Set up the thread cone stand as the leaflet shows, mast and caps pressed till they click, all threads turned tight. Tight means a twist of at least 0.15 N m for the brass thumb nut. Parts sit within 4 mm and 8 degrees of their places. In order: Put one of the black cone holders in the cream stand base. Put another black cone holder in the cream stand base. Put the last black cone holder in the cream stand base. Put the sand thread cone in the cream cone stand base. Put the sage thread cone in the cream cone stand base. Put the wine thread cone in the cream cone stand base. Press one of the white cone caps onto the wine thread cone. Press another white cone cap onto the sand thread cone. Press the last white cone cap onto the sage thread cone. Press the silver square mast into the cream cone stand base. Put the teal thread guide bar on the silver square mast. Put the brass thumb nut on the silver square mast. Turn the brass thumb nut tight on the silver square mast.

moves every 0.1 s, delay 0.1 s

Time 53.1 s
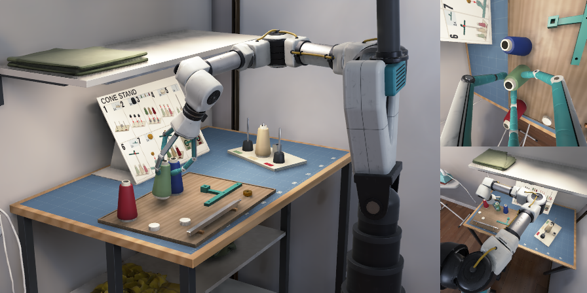C517 R463656724457587526542545421037t500477699i523513699m478513699e546578775

R528433504500500499500t500514496i482490494m519488493
R536438515t500516495i479488493m521486492
R542446525499500498500t500517495i478488492m523486491
R547457535499500498500
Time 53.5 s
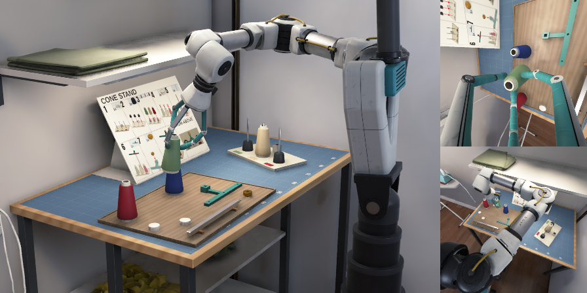C517 R471639726458587526542544421037t500477698i522513699m478513699e551571779

R550466543499500497500t500516496e560489535
R551474548499500497500e567493535
R551479550499500497500e571498533
R551482552499500497500e575503530
